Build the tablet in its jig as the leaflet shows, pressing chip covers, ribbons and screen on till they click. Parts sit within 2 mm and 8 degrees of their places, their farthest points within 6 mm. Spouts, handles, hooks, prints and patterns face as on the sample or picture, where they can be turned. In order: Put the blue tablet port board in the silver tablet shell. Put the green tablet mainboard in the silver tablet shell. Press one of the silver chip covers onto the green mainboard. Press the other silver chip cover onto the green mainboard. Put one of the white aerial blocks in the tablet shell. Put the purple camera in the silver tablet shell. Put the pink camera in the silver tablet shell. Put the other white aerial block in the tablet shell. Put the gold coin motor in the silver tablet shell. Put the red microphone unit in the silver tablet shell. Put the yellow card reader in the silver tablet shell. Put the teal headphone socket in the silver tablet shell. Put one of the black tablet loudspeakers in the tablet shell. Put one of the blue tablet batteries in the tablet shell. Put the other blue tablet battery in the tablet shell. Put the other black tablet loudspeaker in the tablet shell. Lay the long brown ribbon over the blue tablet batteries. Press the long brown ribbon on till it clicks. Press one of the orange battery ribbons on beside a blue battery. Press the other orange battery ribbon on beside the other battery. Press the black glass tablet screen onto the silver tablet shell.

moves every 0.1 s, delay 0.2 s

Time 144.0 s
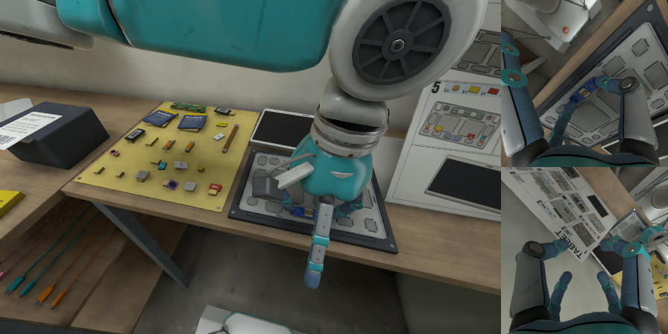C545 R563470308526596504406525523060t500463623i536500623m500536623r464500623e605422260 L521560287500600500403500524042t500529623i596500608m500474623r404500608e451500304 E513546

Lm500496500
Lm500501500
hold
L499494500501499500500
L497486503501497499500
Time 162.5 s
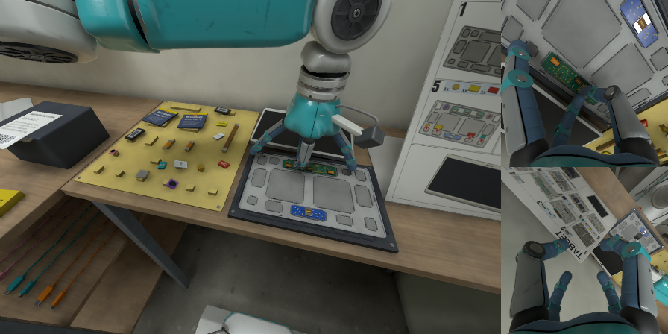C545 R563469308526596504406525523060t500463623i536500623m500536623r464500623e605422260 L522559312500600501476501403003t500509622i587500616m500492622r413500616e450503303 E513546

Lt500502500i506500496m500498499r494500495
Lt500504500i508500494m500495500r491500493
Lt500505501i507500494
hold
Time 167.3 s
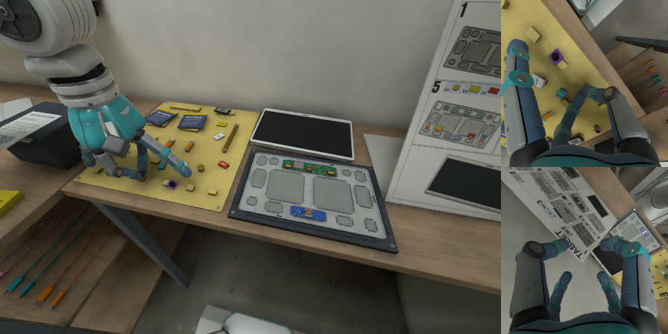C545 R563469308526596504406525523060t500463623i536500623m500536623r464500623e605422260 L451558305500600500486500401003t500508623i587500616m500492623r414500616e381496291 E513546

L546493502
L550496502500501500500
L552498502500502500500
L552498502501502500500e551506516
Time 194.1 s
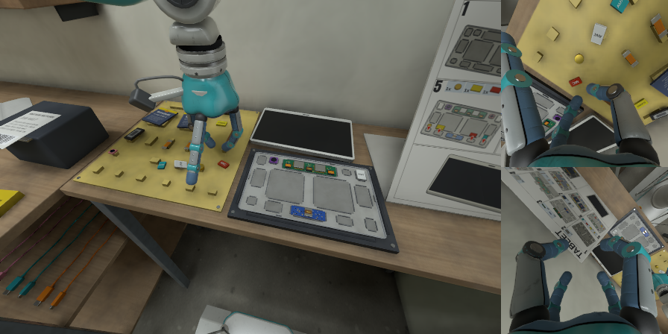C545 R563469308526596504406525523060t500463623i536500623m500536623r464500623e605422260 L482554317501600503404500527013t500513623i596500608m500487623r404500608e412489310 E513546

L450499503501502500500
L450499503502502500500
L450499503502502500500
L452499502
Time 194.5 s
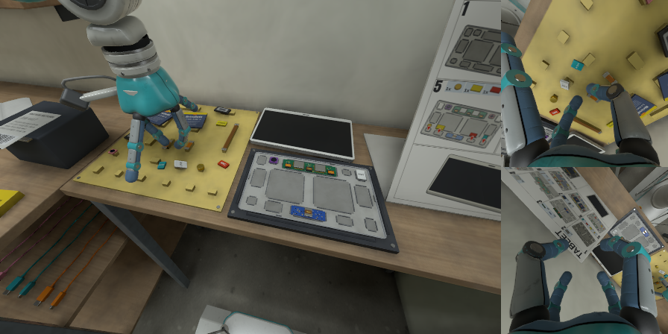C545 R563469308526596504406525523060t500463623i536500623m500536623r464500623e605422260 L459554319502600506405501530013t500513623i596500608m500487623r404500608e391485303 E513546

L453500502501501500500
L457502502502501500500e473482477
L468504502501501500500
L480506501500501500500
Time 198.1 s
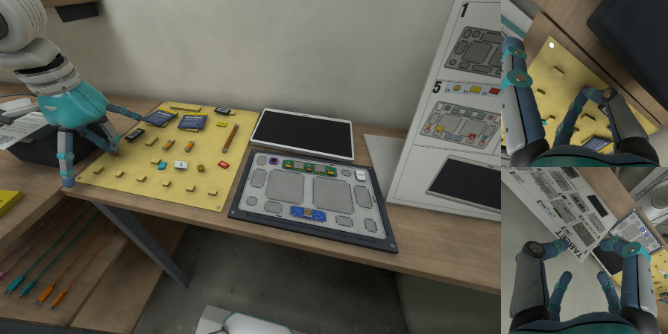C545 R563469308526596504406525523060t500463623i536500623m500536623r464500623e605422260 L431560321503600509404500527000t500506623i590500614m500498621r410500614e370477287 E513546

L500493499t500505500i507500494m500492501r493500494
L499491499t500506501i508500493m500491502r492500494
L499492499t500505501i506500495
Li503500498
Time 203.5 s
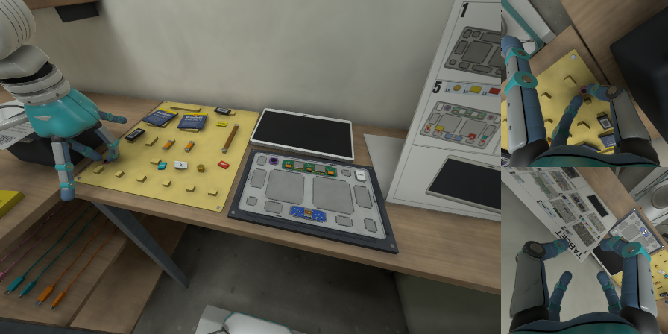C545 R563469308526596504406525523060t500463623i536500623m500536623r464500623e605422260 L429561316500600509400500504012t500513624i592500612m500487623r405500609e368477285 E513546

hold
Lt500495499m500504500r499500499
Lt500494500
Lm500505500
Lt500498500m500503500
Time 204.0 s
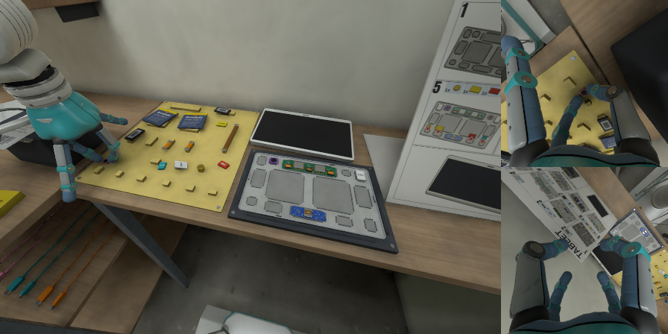C545 R563469308526596504406525523060t500463623i536500623m500536623r464500623e605422260 L429562316500600509400500505011t500512623i592500612m500488623r405500610e368478285 E513546

Lt500497497i504500497m500505497r499500499
L500500500t500494496i501500499m500509495r502500502
Li498500502m500508495r504500503
Li495500504m500506497r505500504
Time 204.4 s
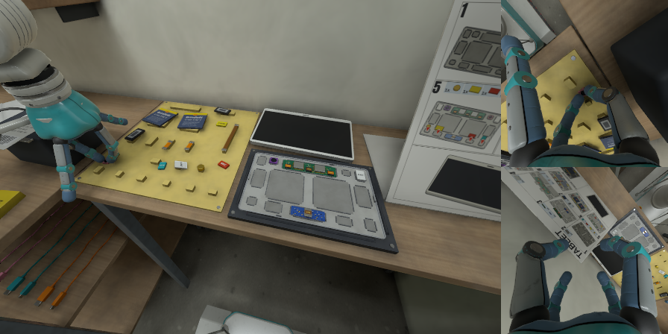C545 R563469308526596504406525523060t500463623i536500623m500536623r464500623e605422260 L429562316500600509400500505005t500508623i592500612m500490624r405500610e368478285 E513546

Li495500504r505500504
Li495500503r505500504
Li497500502
Li497500502r502500501
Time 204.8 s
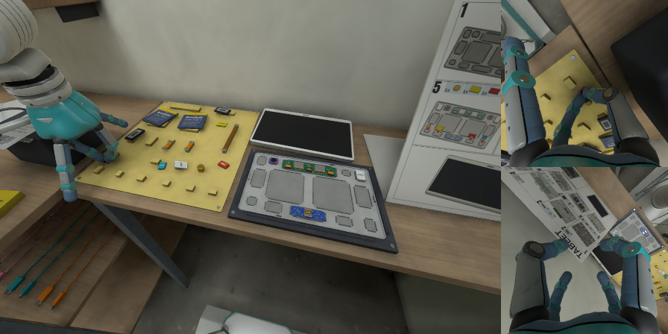C545 R563469308526596505406525523060t500463623i536500623m500536623r464500623e605422260 L429561316500600509400500505000t500506622i590500614m500493622r410500614e368478285 E513546

Li495500503
hold
L499498499t500497499i498500501m500505498
L499497499i499500501m500504498r496500497
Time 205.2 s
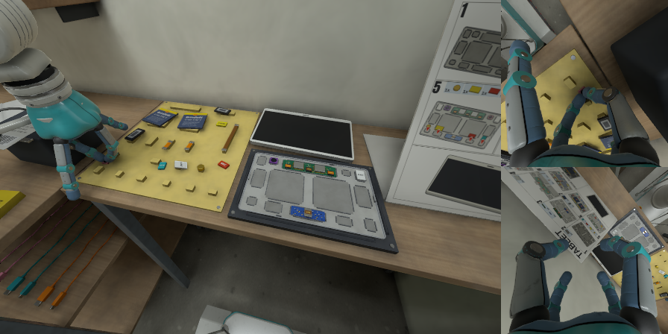C545 R563469308526596505406525523060t500463623i536500623m500536623r464500623e605422260 L429561316500600509400500505000t500506622i586500617m500493622r415500618e368478285 E513546

L500493500t500498499r495500496
L500490500i500500499r494500496
L500492499i502500498m500503498
hold
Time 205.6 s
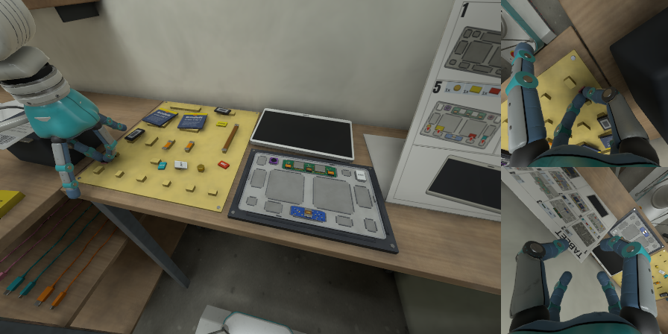C545 R563469308526596504406525523060t500463623i536500623m500536623r464500623e605422260 L429560316500600509400500505000t500506622i583500618m500493622r417500619e368477284 E513546

Lr496500497
hold
L500498500m500503499
L502492500i501500500
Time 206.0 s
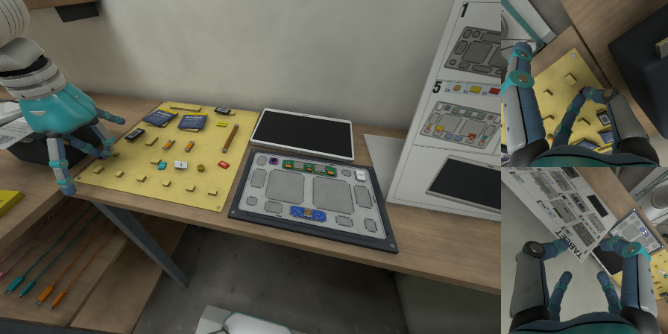C545 R563469308526596504406525523060t500463623i536500623m500536623r464500623e605422260 L429559316500600509400500505000t500506622i584500617m500493622r411500615e368476284 E513546

L507487499500501500500
L522487497i501500500
L537491496500502500500e521510522
L546495496500502500500
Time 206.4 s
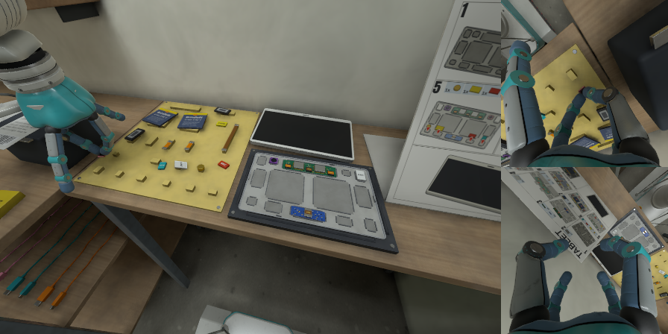C545 R563469308526596504406525523060t500463623i536500623m500536623r464500623e605422260 L430556316500600509400500505000t500506622i586500616m500493622r411500615e368475285 E513546

L550497496499502500500i501500499
L551498496500503500500
L551498496
L552499495500502500500i499500500
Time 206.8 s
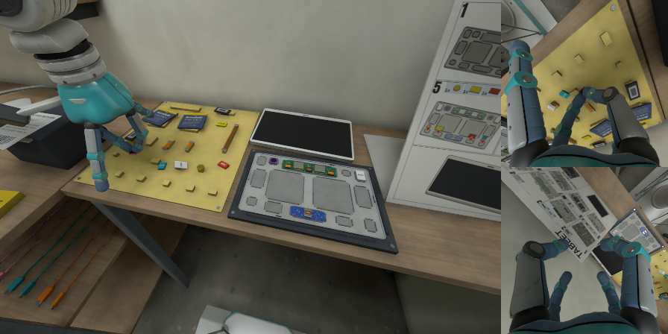C545 R563470308526596504406525523060t500463623i536500623m500536623r464500623e605422260 L449554315501600509400500508000t500506622i586500616m500493622r411500615e380482296 E513546

L551499495500503499500
L551499495500503499500
L551498495500502500500
L552498495500502500500
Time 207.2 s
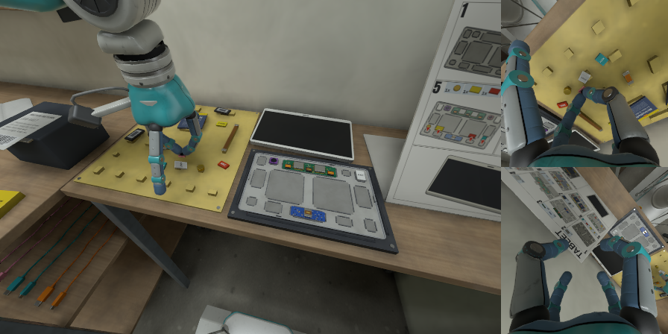C545 R563470308526596504406525523060t500463623i536500623m500536623r464500623e605422260 L472554313501600509401500512000t500506622i586500616m500493622r411500615e399490305 E513546

L551499495500503500500
L551499495
L551498496501502500500
L551498496501503499500e551498498
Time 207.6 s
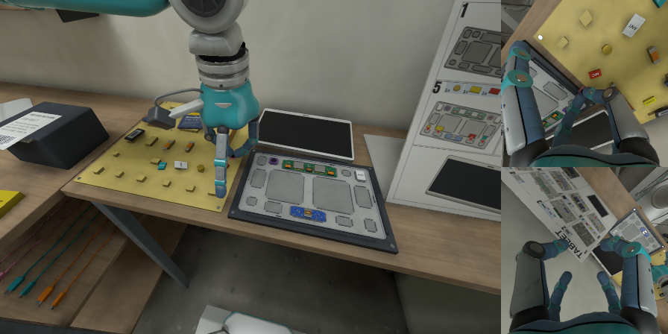C545 R563470308526596504406525523060t500463623i536500623m500536623r464500623e605422260 L494554311501600508401500516000t500506622i586500616m500493622r411500615e422494310 E513546

L551498495500503499500
L551499495500502500500
L551499495500502500500
L548501496500503499500
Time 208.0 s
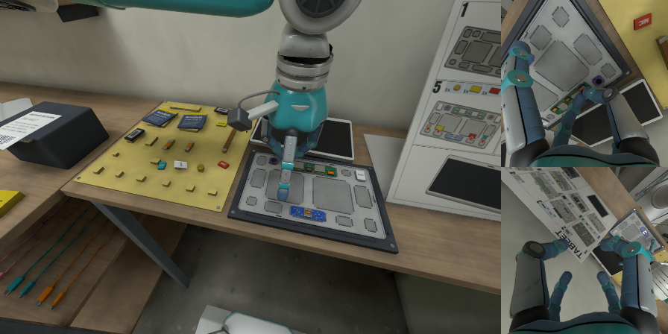C545 R563469308526596504406525523060t500463623i536500623m500536623r464500623e605422260 L517554310501600509402500519000t500506622i586500616m500493622r411500615e444493309 E513546

L543503496
L530508497501501499500
L516511498501501500500
L506507499
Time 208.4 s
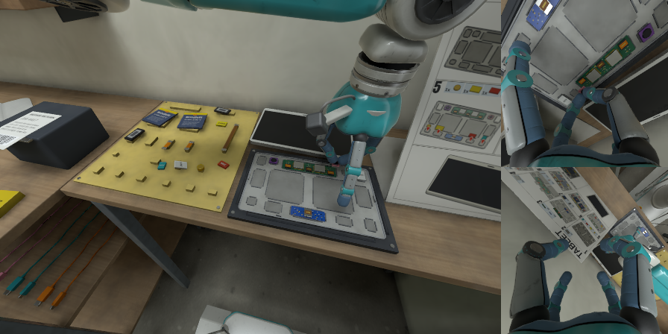C545 R563469308526596504406525523060t500463623i536500623m500536623r464500623e605422260 L538555308502600508403500523000t500506622i586500616m500493622r411500615e465493301 E513546

L501502500
hold
hold
hold
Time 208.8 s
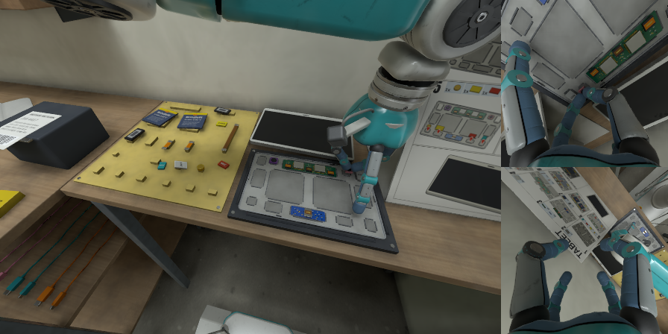C545 R563469308526596504406525523060t500463623i536500623m500536623r464500623e605422260 L543558308502600509403500524000t500506622i586500616m500493622r411500615e471494298 E513546

hold
L499500499
L499501499
L500501499
L500501499
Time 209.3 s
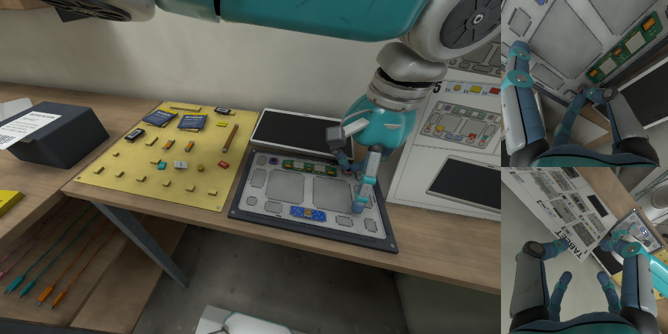C545 R563469308526596504406525523060t500463623i536500623m500536623r464500623e605422260 L543559308502600509403500524000t500506622i586500616m500493622r411500615e470494298 E513546

hold
hold
hold
Lt500499500i502500499m500502499r498500498
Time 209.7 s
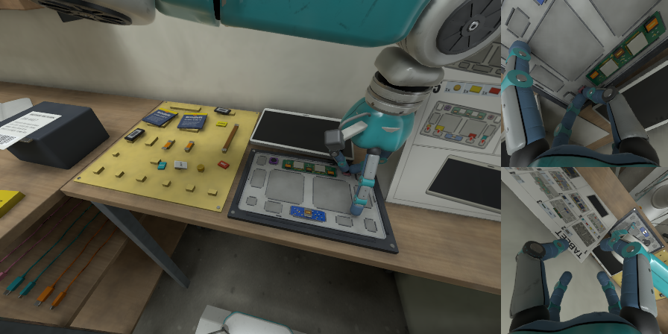C545 R563469308526596504406525523060t500463623i536500623m500536623r464500623e605422260 L542559308502600509403500524000t500506622i586500616m500493622r411500615e470494298 E513546

Lt500502500i505500497m500499500r497500497
Lt500506501i509500494m500495501r496500497
Lt500507501i508500494m500494501r496500497
Li506500495
Lr497500497
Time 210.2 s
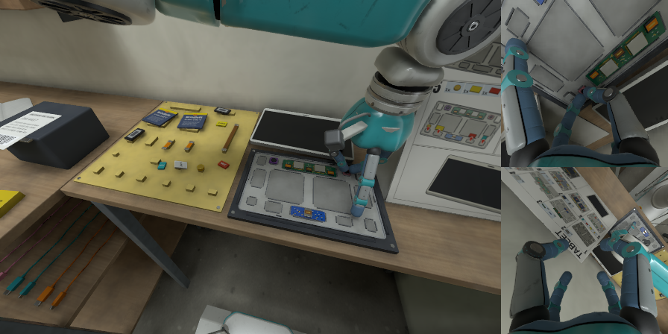C545 R563469308526596504406525523060t500463623i536500623m500536623r464500623e605422260 L543559308502600509403500524002t500508622i590500613m500492622r411500615e470494298 E513546

Li502500498r497500497
Lm500499500r497500497
Lr494500495
hold
hold
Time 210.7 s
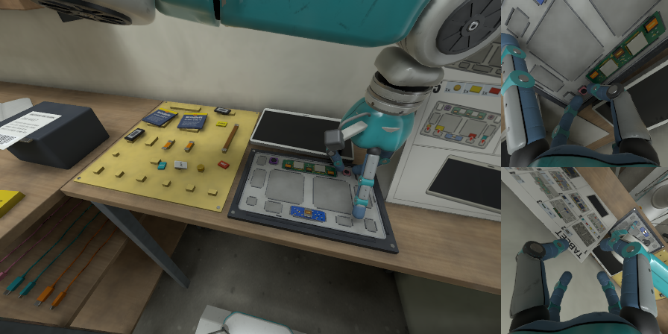C545 R563469308526596504406525523060t500463623i536500623m500536623r464500623e605422260 L543559308502600509403500524013t500513623i594500610m500487623r409500613e470494298 E513546

L497491499r498500498
L491484500t500496500i502500498m500504500
L477485502499498499500t500497499m500504499
L463491503499497500500t500493497i499500500m500509496r503500502
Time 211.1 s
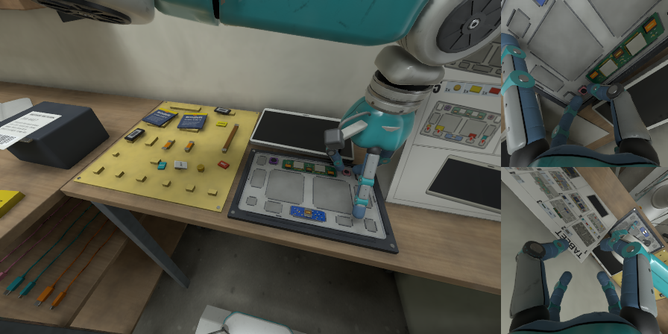C545 R563469308526596504406525523060t500463623i536500623m500536623r464500623e605422260 L542558308502600509403500523013t500513623i594500610m500487623r403500608e470494298 E513546

L454495504499497500500t500499499i502500498m500501499r500500499e456501519
L451497505498497500500t500496498i502500499m500506497r501500501
L451499504498497500500t500500502i504500496m500499502r498500499
L451499504498497501500t500499500i503500497m500501500r499500500
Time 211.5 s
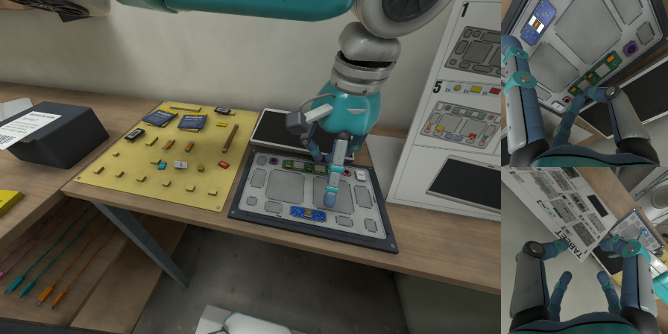C545 R563469308526596504406525523060t500463623i536500623m500536623r464500623e605422260 L528554309502600508402500520002t500508621i592500612m500493621r406500610e454494306 E513546

L451498505498497501500t500496498i498500501m500507497r504500504
L451499505498497501500t500499500i501500499m500501500r501500500
L452499505498497500500t500496498i499500501m500505497r501500501
L451499505499497500500t500501501i502500499m500499501r498500498
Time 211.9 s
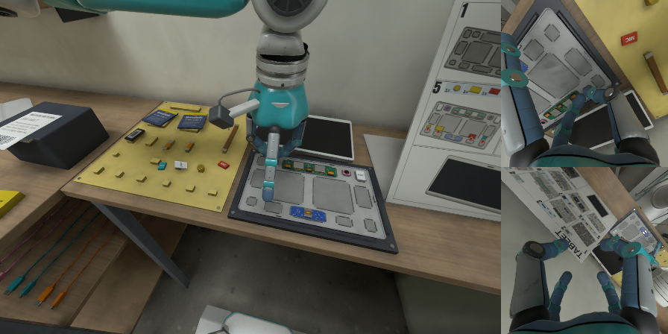C545 R563470308526596504406525523060t500463623i536500623m500536623r464500623e605422260 L506554312501600505401501515000t500507622i595500609m500494621r404500609e433494310 E513546

L451499504499497501500t500502501i502500499m500497502r498500498
L452499504498497501500
L454500504498497501500t500501501r498500498e458489491
L458502504499497500500r498500498
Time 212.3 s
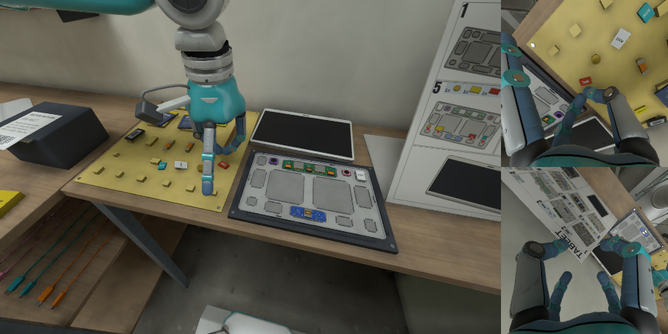C545 R563470308526596504406525523060t500463623i536500623m500536623r464500623e605422260 L484554314501600503401501511000t500507622i596500609m500494622r405500610e412493308 E513546

L469504503499498500500r498500498
L479505502r498500498
L490503501499499501500r498500498
Lr498500498
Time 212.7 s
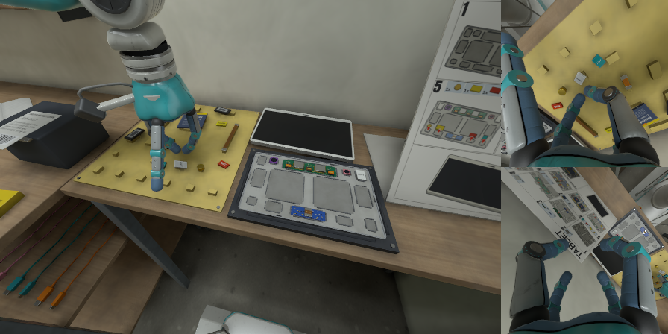C545 R563469308526596504406525523060t500463623i536500623m500536623r464500623e605422260 L466555315501600501400501507002t500508623i596500609m500492623r407500611e396489304 E513546

hold
L500499499r498500498
Lr498500498
L500503499
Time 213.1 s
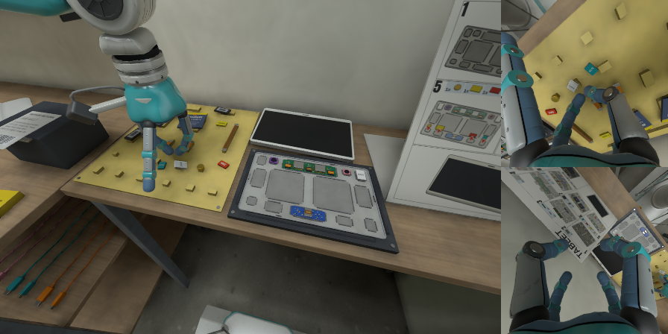C545 R563469308526596504406525523060t500463623i536500623m500536623r464500623e605422260 L464556316500600500400500506002t500508623i595500609m500492623r409500613e394489303 E513546

L500506499
L500506499r496500497
L500503499
L501501496
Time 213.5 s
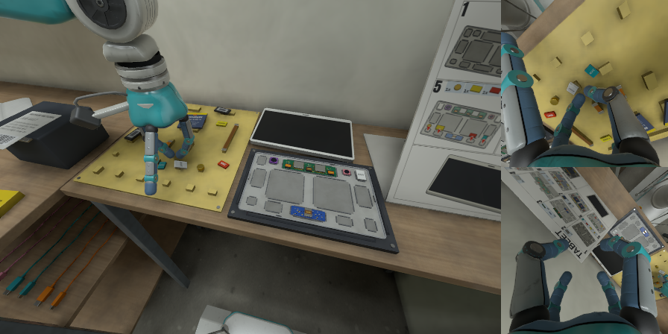C545 R563469308526596504406525523060t500463623i536500623m500536623r464500623e605422260 L464558316500600500400500506002t500508623i595500609m500492623r410500614e394490303 E513546

L501500492r497500497
L502499490r497500497
L502498490r497500497
L502498489r498500498
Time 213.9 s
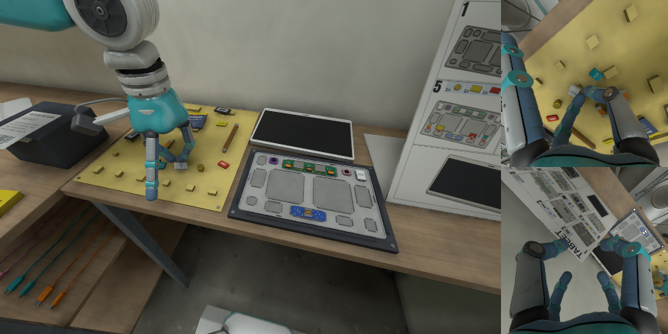C545 R563469308526596504406525523060t500463623i536500623m500536623r464500623e605422260 L464560314500600500400500506002t500508623i595500609m500492623r407500611e394491302 E513546

L502498490
L501497495
L500495499t500503500m500497500r498500498
L500493500r498500498
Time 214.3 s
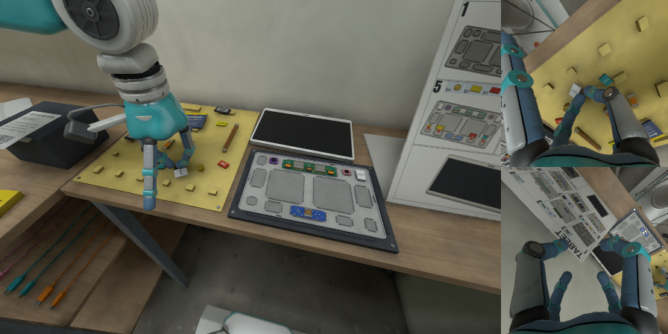C545 R563469308526596504406525523060t500463623i536500623m500536623r464500623e605422260 L465559310500600500400500506002t500508623i595500609m500492623r408500612e394492302 E513546

L500493498t500504500m500496500r498500498
L501495494t500504500m500495500
L501497491
L501498493r496500497
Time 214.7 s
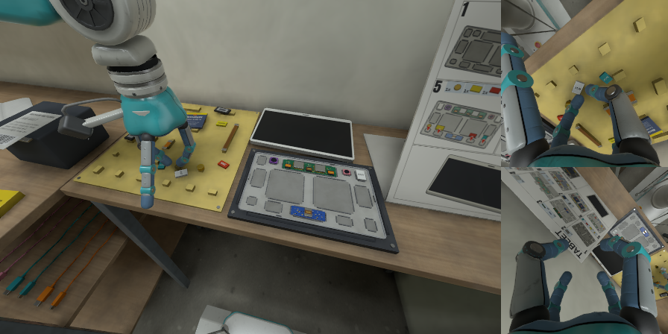C545 R563469308526596504406525523060t500463623i536500623m500536623r464500623e605422260 L465557309500600500400500506009t500512623i595500609m500489623r410500614e394491303 E513546

hold
hold
Lr497500497
L500498499501499500500t500503500m500497500r497500497
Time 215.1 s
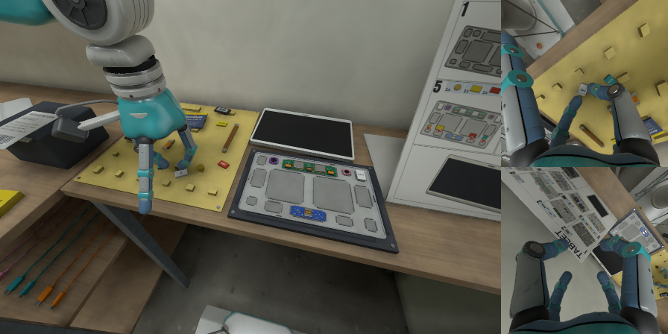C545 R563469308526596504406525523060t500463623i536500623m500536623r464500623e605422260 L466557307500600500400500506015t500514623i595500609m500486623r407500612e394491303 E513546

L501498499501494500500r497500497
L502498500500488500500r498500498
L502498501500486500500
L502499501500486500500
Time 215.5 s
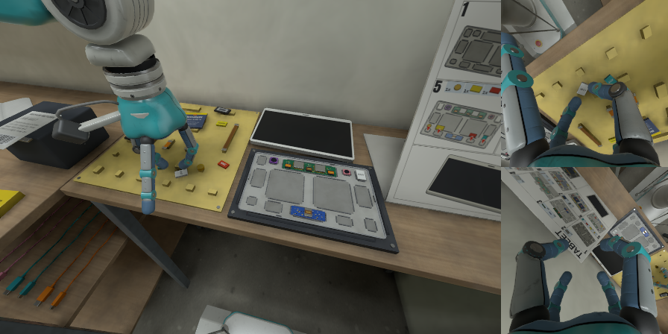C545 R563469308526596504406525523060t500463623i536500623m500536623r464500623e605422260 L466557307500600501400500499019t500516623i595500609m500484623r407500612e395492302 E513546

L502499501500485500500r498500498
L502500501500485500500r498500498
L501503500500489500500r498500498
L501505499500493500500
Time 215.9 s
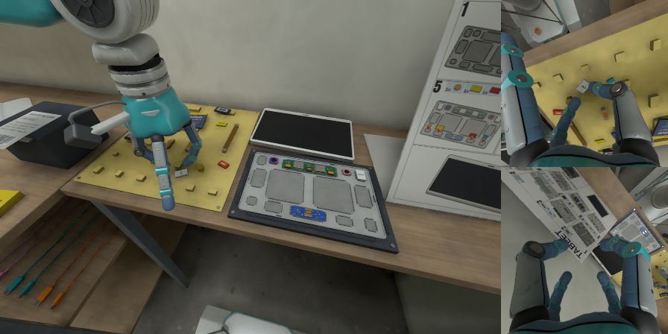C545 R563469308526596504406525523060t500463623i536500623m500536623r464500623e605422260 L467557308500600500403500477020t500517623i595500609m500483623r409500613e395493302 E513546

L500504499
L500501499
hold
hold
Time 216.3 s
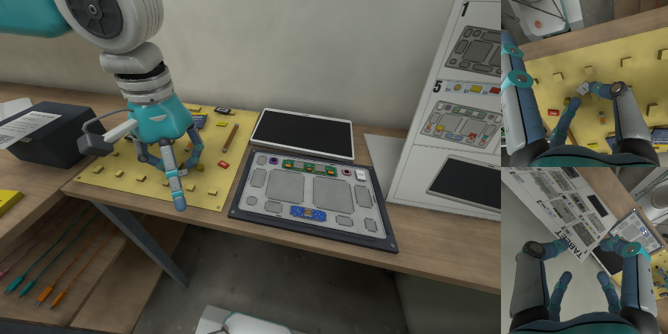C545 R563469308526596504406525523060t500463623i536500623m500536623r464500623e605422260 L467559308500600500405500468020t500517623i595500609m500483623r410500614e396495302 E513546

L500502499500499500500
L500505499
L500505500
L500503500
L500501499
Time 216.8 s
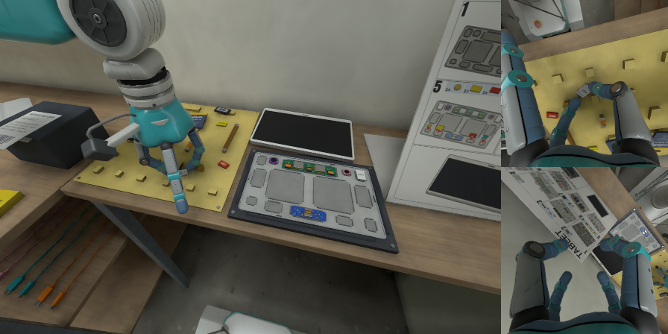C545 R563469308526596504406525523060t500463623i536500623m500536623r464500623e605422260 L467560308500600500405500467020t500517623i595500609m500483623r410500614e396496301 E513546

hold
Lt500496500m500503500r494500495
Lt500495500m500504500
Lt500495500
